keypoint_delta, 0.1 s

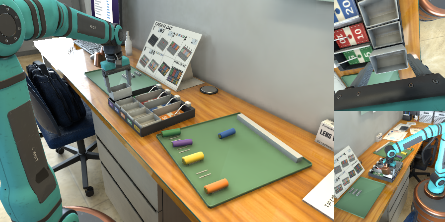R -207 463 1016, 6 100 4, -82 7 -57, 87. Camera 561, 0 50 87, 100 0 0

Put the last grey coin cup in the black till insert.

R499510500493500494509498505
